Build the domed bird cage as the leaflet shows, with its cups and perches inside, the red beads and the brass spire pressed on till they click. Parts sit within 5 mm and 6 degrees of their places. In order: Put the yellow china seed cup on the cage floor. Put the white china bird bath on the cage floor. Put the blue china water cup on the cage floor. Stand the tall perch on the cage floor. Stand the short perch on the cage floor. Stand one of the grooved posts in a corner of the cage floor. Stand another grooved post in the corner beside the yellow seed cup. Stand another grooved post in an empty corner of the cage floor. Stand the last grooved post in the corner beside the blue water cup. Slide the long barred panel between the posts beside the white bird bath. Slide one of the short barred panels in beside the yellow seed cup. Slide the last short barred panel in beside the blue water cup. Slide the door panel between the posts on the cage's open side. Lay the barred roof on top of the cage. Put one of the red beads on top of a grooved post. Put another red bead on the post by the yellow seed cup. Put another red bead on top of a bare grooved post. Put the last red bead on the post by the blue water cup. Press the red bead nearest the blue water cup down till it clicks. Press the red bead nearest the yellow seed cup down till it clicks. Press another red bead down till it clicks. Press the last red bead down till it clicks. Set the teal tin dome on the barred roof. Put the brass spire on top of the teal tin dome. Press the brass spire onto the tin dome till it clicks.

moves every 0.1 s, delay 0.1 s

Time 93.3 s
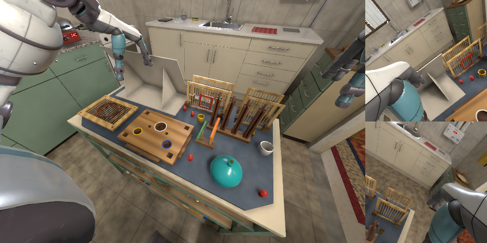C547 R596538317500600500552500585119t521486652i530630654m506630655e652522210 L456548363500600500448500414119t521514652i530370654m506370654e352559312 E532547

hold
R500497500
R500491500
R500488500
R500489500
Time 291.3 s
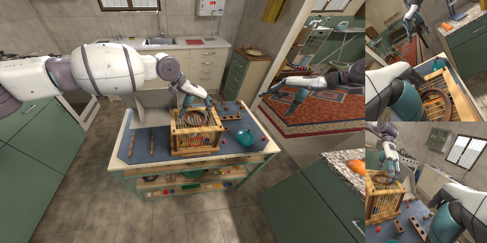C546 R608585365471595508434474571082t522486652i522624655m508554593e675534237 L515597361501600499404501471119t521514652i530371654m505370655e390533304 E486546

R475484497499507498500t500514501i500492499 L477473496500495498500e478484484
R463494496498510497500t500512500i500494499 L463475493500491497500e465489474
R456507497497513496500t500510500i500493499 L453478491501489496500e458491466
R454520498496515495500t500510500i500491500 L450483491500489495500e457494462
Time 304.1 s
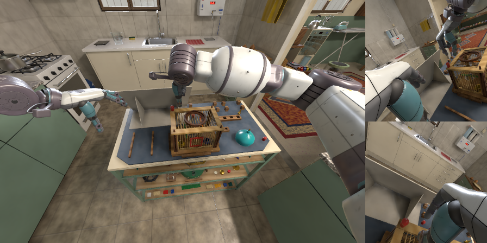C546 R500589375501600503505497600017t522532654i523584655m509554593e612552332 L425587344525596515455525415119t521514652i530371654m505370655e335536221 E486546

R551507495e547498468
R551508494499500500500e548497464
R551509493e544496462
R551510493e543496459
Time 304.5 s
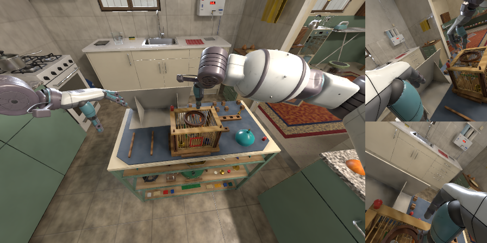C546 R523591373501600503505497600017t522532654i523584655m509554593e633551318 L425587344525596515455525415119t521514652i530371654m505370655e335536221 E486546

R550511492e541495457
R550512492e537494456
R549513492499500500500e536492454
R549514492
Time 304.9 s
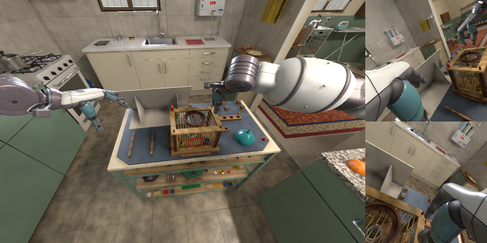C546 R544596370502600503505497600017t522532654i523584655m509554593e651549300 L425587344525596515455525415119t521514652i530371654m505370655e335536221 E486546

R549515491499500501500
R549516491
R549516492
R549517493
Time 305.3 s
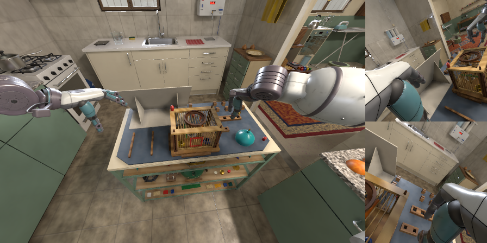C546 R566602366501600502505498600017t522532654i523584655m509554593e664545279 L425587344525596515455525415119t521514652i530371654m505370655e335536221 E486546

R548518495
R548519495
R548521496
R548522496
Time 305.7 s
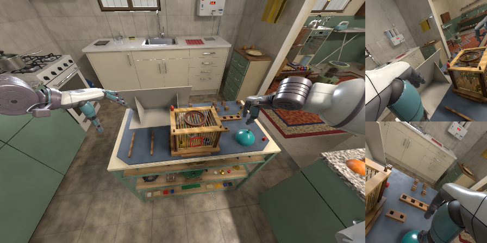C546 R587610364501600501504499600017t522532654i523584655m509554593e671538260 L425587344525596515455525415119t521514652i530371654m505370655e335536221 E486546

R547522497e506490471
R546523497499501501500
R545525498
R544528498
